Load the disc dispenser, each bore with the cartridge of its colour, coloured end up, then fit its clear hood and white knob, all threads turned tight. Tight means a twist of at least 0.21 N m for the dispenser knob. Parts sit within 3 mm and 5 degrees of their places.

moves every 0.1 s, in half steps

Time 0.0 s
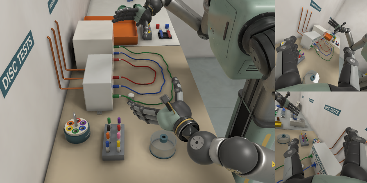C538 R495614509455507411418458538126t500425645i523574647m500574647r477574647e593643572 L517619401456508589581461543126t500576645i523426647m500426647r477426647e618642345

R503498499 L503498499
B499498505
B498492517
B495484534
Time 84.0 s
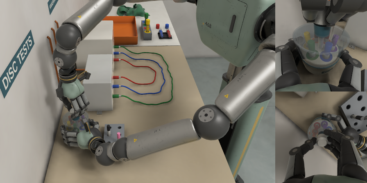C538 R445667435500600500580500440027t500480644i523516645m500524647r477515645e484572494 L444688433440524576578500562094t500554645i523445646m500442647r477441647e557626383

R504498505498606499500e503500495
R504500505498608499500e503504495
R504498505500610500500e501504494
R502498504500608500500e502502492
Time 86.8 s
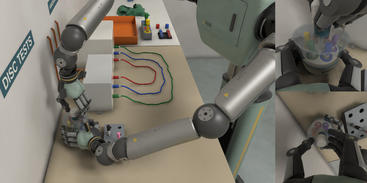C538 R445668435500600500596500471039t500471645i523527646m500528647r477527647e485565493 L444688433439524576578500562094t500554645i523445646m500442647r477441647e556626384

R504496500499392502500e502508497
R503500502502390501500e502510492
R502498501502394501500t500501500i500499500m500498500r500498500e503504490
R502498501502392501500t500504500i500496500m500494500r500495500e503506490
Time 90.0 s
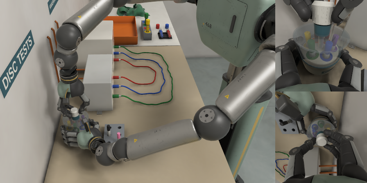C538 R445668434500600500401500488027t500479644i523516645m500523648r477513645e484574494 L444687432439524576578500562094t500554645i523445646m500442647r477441647e557626383

R501500505500458500500i500501500r500501500
R501500505500414500500i500502500m500501500r500502500
R501496503502394501500t500499499m500501500e504478489
R503496499501392503500t500497500i500504500m500503500r500504500
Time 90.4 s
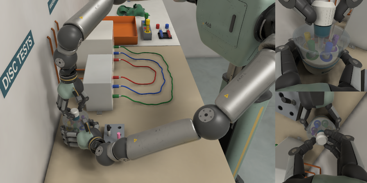C538 R445668435499600500426500432031t500477644i523517645m500525648r477514645e484571494 L444688432439524576578500562094t500554645i523445646m500442647r477441647e557626383

R504496500500392500500t500493501i500508501m500505500r500509501
R505500503502394501500t500493501i500508501m500503499r500511501
R503498502502392501500t500495500i500507501m500501499r500509501
R503498502502394501500t500498500m500499499r500506501e505496491
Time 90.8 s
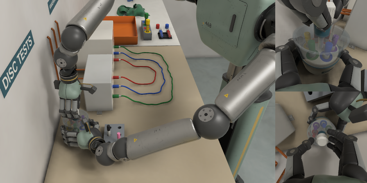C538 R445668434499600500497500400040t500471645i523526646m500528647r477525646e485566493 L444688433439524576578500562094t500554645i523445646m500442647r477441647e557626383

R502496501500392500500e504502493
R503500502500392500500e502510492
R503498502502392501500e502506492
R502498504502394501500e503506490
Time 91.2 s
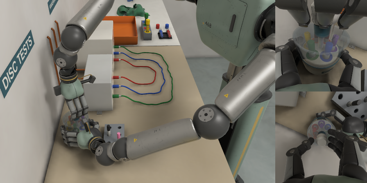C538 R445668434500600500563500422039t500471645i523527646m500528647r477527647e485566493 L444688433439524576578500562094t500554645i523445646m500442647r477441647e557626383

R503498502502392501500e503508490
R504498500502394501500e502510492
R503500502502394501500
R502498504502394501500e503506490
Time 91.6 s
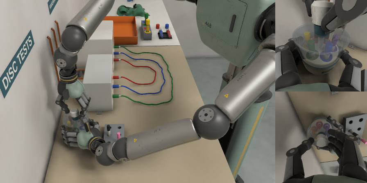C538 R445668434500600500600500501039t500471645i523527646m500528647r477527647e485565493 L444688433439524576578500562094t500554645i523445646m500442647r477441647e557626383

R502496501500394500500e501510494
R503500502500392500500t500501500i500499500m500498500r500498500e501510494
R502498501501392503500t500505500i500496500m500495500r500495500e505504491
R501496498501400503500t500508500r500495500e504506489
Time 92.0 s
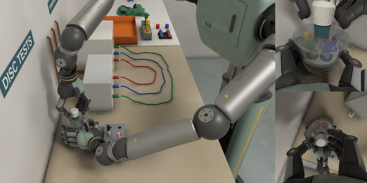C538 R445668434499600500569500572034t500473645i523525646m500525647r477524647e485566493 L444688433439524576578500562094t500554645i523445646m500442647r477441647e557626383

R503498499502438501500t500504500i500496500m500495500r500495500
R502498501500476500500t500504500i500496500m500495500r500495500
Rt500499500i500496500m500499500
Ri500496500
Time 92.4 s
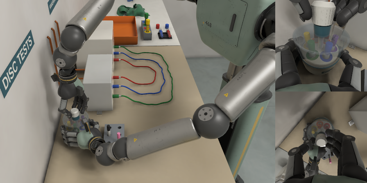C538 R445668434500600500554500584029t500476645i523521646m500523647r477519647e486566493 L444688433439524576578500562094t500554645i523445646m500442647r477441647e556626384

R503498502500508500500t500504499i500501500m500497499r500499499
R503498502500544500500t500509498i500499500m500495499r500497499
R502498501498584499500t500511497i500498499m500493498r500496498
R501500503498606499500
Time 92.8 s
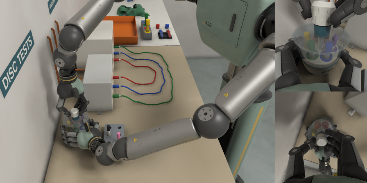C538 R444668434500600500584500554027t500479644i523519646m500523647r477516645e485568493 L444688432439524576578500562094t500554645i523445646m500442647r477441647e556626384

R501500505498608499500t500509497i500497499m500491498r500497499
R503498506500606500500m500489498
R503498506500608500500t500507498m500490497e504516493
R504498505498610499500t500507498m500489497e506504494
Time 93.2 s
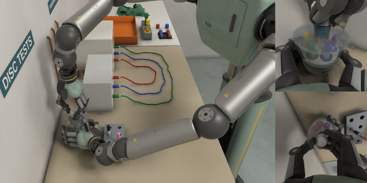C538 R444668434500600500597500476027t500479644i523517645m500524647r477514645e484573494 L444688433439524576578500562094t500554645i523445646m500442647r477441647e557626383

R504498505498608499500e503502495
R504498505500606500500i500499500m500488497r500499500e499506493
R504498505500608500500t500507498e502504492
R504500505498608499500e503504495
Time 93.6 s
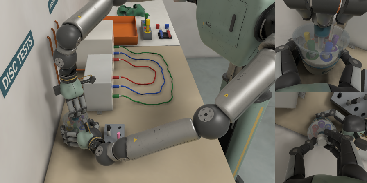C538 R445668435500600500550500414027t500480644i523516645m500524647r477513645e484572494 L444688433440524576578500562094t500554645i523445646m500442647r477441647e557626383

R504498505498608499500e503502495
R504498505500608500500e502504492 Li500511501r500512502
R504500505500610500500e502506492
R505500503498610499500e504504493
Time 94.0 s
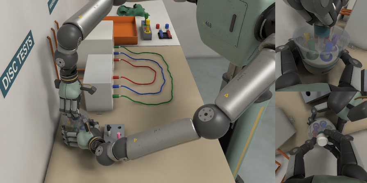C538 R445668434500600500473500404027t500480644i523516645m500524647r477513645e484572495 L444687432440524576578500562094t500554645i523445646m500442647r477441647e557626383

R502500504498608499500e501506494
R502498504500610500500e503502490
R504500505500610500500
R502500504498608499500e504510493
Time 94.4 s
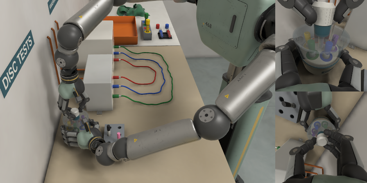C538 R446668434499600500411499454027t500480644i523516645m500524647r477513645e484573495 L444687432440524576578500562094t500554645i523445646m500442647r477441647e557626383

R502500504498600499500t500505498m500490497
R501500505500562500500t500502499m500497499
R499500506501514498500t500499500m500501500
R500498504500458500500i500501500r500501500
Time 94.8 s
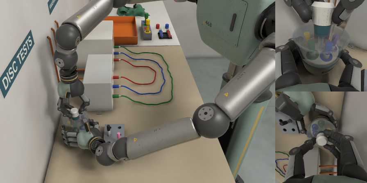C538 R446668434500600500401500488028t500479644i523516645m500525647r477513645e484574494 L444687432439524576578500562094t500554645i523445646m500442647r477441647e556625384

R501498503502414501500t500499500i500502500m500501500r500502500
R501498503502396501500m500502500e505478487
R502496501500394500500t500497500i500504500m500503500r500504500
R503496502500392500500t500493500i500508501m500505500r500510501
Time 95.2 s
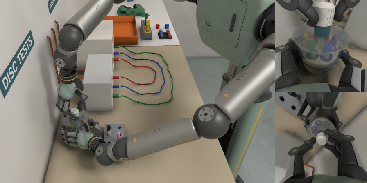C538 R445668434500600500440500420034t500476644i523519645m500527647r477516645e485570494 L444688433439524576578500562094t500554645i523445646m500442647r477441647e556626383

R503498502501392503500i500508501m500503499r500511501
R503498502501390503500i500507501m500500499r500509501
R503498502502390501500r500505501e506496490
R502498501502394501500m500498500r500503501e504510489
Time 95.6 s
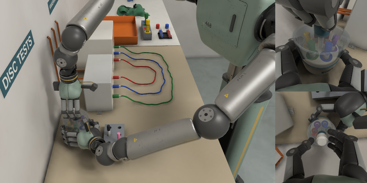C538 R445668434499600500517500401040t500471644i523526646m500529646r477526646e485566493 L444688433439524576578500562094t500554645i523445646m500442647r477441647e557626383

R503500502500392500500e502512492
R503498502500394500500e503508490
R502498504502394501500
R503498502502392501500e504506489
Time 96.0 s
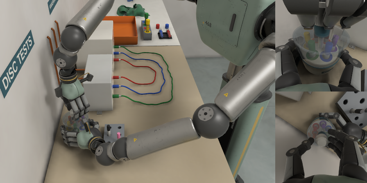C538 R445668435500600500582500443039t500471644i523527646m500527646r477527646e485566493 L444688433439524576578500562094t500554645i523445646m500442647r477441647e556626384

R503498502502392501500
R503498502502392501500e501510494
R502496501499394502500
R503500502500392500500e503504495
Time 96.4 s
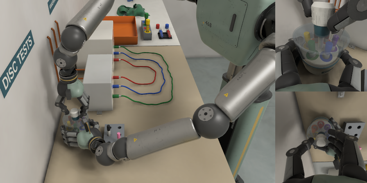C538 R445668434500600500598500520039t500471644i523527646m500527647r477527646e485566493 L444688433439524576578500562094t500554645i523445646m500442647r477441647e556626384

R503498502502394501500t500501500i500499500m500498500r500499500e504510489
R504498500502394501500t500504500i500496500m500495500r500495500e502512492
R501498498501400503500t500508500
R502498501502436501500t500504500i500496500m500495500r500495500e504508489
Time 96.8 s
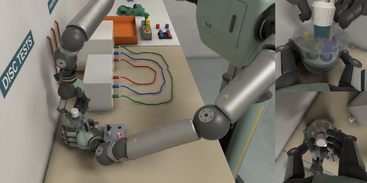C538 R445668434499600500559500581031t500475644i523524646m500523646r477523646e486565493 L444688433439524576578500562094t500554645i523445646m500442647r477441647e557626383

R503496502500476500500t500504500i500496500m500495500r500495500
Rt500499500i500496500m500499500r500496500
Ri500496500m500501500
R502498501500508500500t500504499i500501500m500498499r500499500
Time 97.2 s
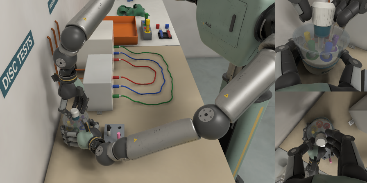C538 R445668434500600500555500583030t500475645i523519646m500523647r477519646e485566493 L444688433439524576578500562094t500554645i523445646m500442647r477441647e557626383

R502500501500546500500t500508498i500499499m500495499r500498499
R502500501500586500500t500511497i500498499m500493498r500497499
R501498503498602499500
R501498505498606499500t500507498i500498500m500492498
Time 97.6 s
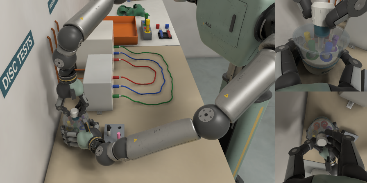C538 R444668434500600500593500536027t500479644i523518645m500523647r477516646e485570493 L444688432439524576578500562094t500554645i523445646m500442647r477441647e557626383

R503498506498610499500t500503499i500500501m500492498r500501500
R503498506500610500500t500502500i500501501m500493499e501514494
R504500505500608500500t500503499i500501500m500492498r500501500e506504490
R502498504500608500500t500504499i500500499e504502489
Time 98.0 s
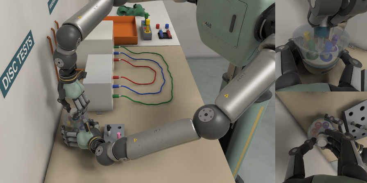C538 R445668435500600500590500457027t500479644i523518646m500524647r477517646e484573494 L444688433440524576578500562094t500554645i523445646m500442647r477441647e557626383

R502498504498608499500t500505499i500499500m500491498r500499500e504502493
R502500504498610499500t500506498i500498499m500490497r500498499e500504496
R502500504500610500500t500507498m500489497e502504492
R502500504500608500500t500506498e503504490
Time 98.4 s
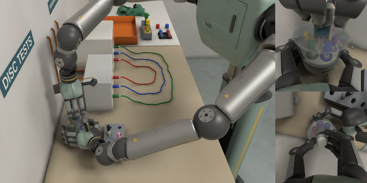C538 R445668435500600500540500409027t500480644i523517645m500524647r477516645e484572494 L444687433440524576578500562094t500554645i523445647m500442647r477441647e557626383

R502498504500608500500t500507498i500498500m500488497r500498500e502506492
R501498505500610500500e501506494
R504500505500608500500e501504494
R502500504500606500500e502504492
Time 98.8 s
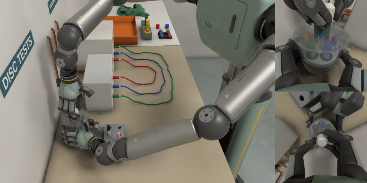C538 R446668434500600500453500412026t500480644i523515645m500524647r477515645e484572495 L444687433440524576578500562094t500554645i523445647m500442647r477441647e557626383

R502500504500608500500e502504492 Le494498510
R502500504500608500500e500510491
R501500505498608499500e503508495
R501500505498600499500t500505499m500490498
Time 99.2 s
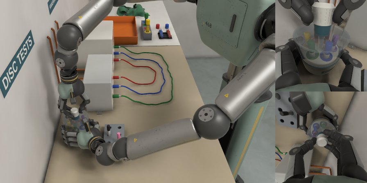C538 R446668434500600500404500472026t500480644i523515645m500524647r477514645e484573495 L444687433440524576578500562094t500554645i523445647m500442647r477441647e557626383

R501500505500562500500t500502500m500497500
R499500506502514501500t500499500m500501500r500501500
R499500506502458501500i500501500
R499500506502416501500i500502500r500502500e508484486
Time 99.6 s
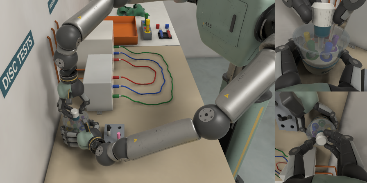C538 R445668434500600500403500476030t500478645i523515645m500525647r477515645e484574494 L444688432439524576578500563094t500554645i523445647m500442647r477441647e557626383

R501498503500396500500t500500499m500501499r500502500
R503498502500390500500t500497500i500504500m500503500r500504500
R502498504502392501500t500494500i500508501m500505500r500509501
R503498502502392501500t500493500i500509501r500509501
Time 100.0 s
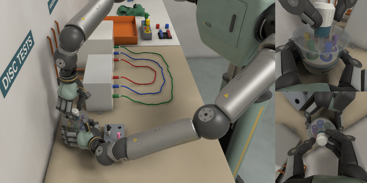C538 R445668434500600500457500410037t500474644i523521646m500528647r477521646e485569493 L444688433439524576578500562094t500554645i523445647m500442647r477441647e557626383

R502496501500394500500t500496501i500507501m500501500r500507501
R503498502500392500500m500499500r500504501e505494491
R503498502501392503500i500502501e504502493
R503498502501394503500r500502500e502508492
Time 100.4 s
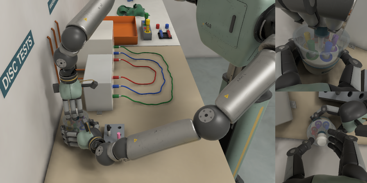C538 R445668434499600500535500406040t500471645i523527647m500528647r477526647e485566493 L444688433439524576578500562094t500554645i523445647m500442647r477441647e557626383

R503498502502394501500i500501500e502508492
R503500502500392500500r500501500e503508490
R503500502502394501500e503508490
R503496502502394501500e503506490
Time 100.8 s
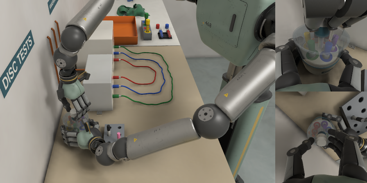C538 R445668434500600500592500461039t500471645i523527646m500528647r477527646e485566493 L444688433439524576578500562094t500554645i523445647m500442647r477441647e556626383

R503498502502394501500e503510490
R503498502500394500500
R503498502502392501500e504500493
R502498501502392501500t500502500i500499500m500497500r500498500e503508490
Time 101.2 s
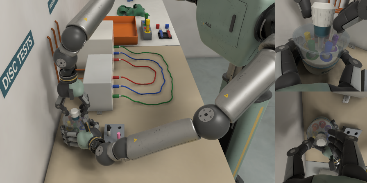C538 R445668434500600500592500538039t500471645i523527646m500528647r477527647e486565493 L444688433439524576578500562094t500554645i523445647m500442647r477441647e557626383

R502500501502392501500t500506500i500495500m500494500r500495500e502512492
R501498498500400500500e504508489
R503498499500438500500t500506500i500495500m500494500r500495500
R502496501500476500500t500505500i500495500m500494500r500495500
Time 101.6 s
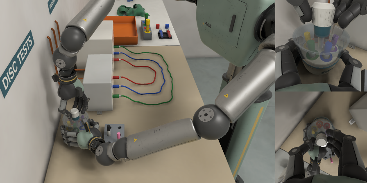C538 R445668434500600500556500583029t500477645i523522646m500523647r477522646e486566492 L444688433439524576578500562094t500554645i523445647m500442647r477441647e557626383

Rt500501499i500496500m500499499r500495500
Rt500505499i500499500m500497499r500499500
R503498502499508502500t500510497i500498499m500494498r500498499
R502498501499540502500t500518494i500494498m500489497r500495498
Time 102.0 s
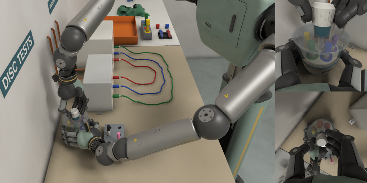C538 R445668434500600500560501580027t500479645i523519646m500523647r477518646e486566492 L444688433439524576578500562094t500554645i523445647m500442647r477441647e557626383

R501498503500572500500t500524489i500490496m500484495r500490496
R500498504500590500500
R501498505498592499500t500523490i500493498m500479494r500493498
R503498506498592499500m500476492
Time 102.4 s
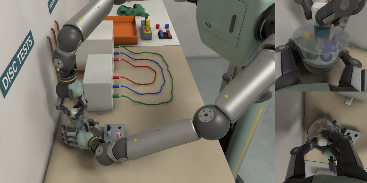C538 R444668434500600500596500527025t500483644i523509642m500525648r477510643e485570493 L444687433439524576578501562094t500554645i523445647m500442647r477441647e557626383

R502498508498592499500
R502498508500592500500m500475492e501514494
R505498507500592500500e503506495
R506498506500592500500e500502496
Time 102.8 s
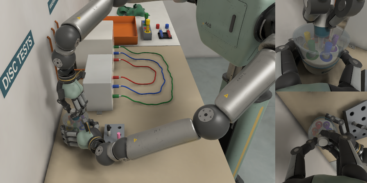C538 R444668435500600500595500468025t500483644i523507642m500526648r477509643e484573493 L444687433439524576578500562094t500554645i523445647m500442647r477441647e557626383

R506498506500590500500e500502496
R506498506499570502500e504506498
R506498506499552502500e502506497
R505498503500542500500t500520491m500473491e502500492 Le493498512
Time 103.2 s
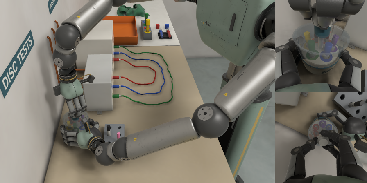C538 R444668435500600500561500421025t500484644i523507642m500527648r477509643e484573495 L444687433440524576578500562094t500554645i523445647m500442647r477441647e556625384

R504498505500540500500
R505498503502540501500i500499500m500471490r500497499
R506498501500540500500
R505498503500540500500e501498494
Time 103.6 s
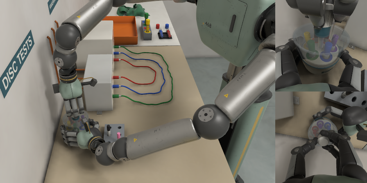C538 R445668435500600499535499406025t500484644i523507642m500527648r477508643e484574495 L444687433440524576578500562094t500554645i523445647m500442647r477441647e556626383

R505498503500540500500
R504498500502540501500
R505498503502540501500r500499500e504502489
R505498503500540500500
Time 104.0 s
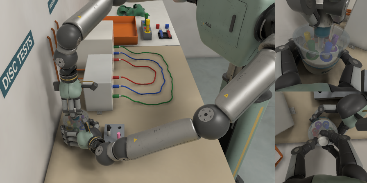C538 R445668435500600500505500400025t500484644i523506642m500527648r477508643e484573496 L444687433440524576578500562094t500554645i523445647m500442647r477441647e556626383

R503498502500540500500e503502490
R503498502500540500500
R503498502500540500500e503502490
R503498502500542500500
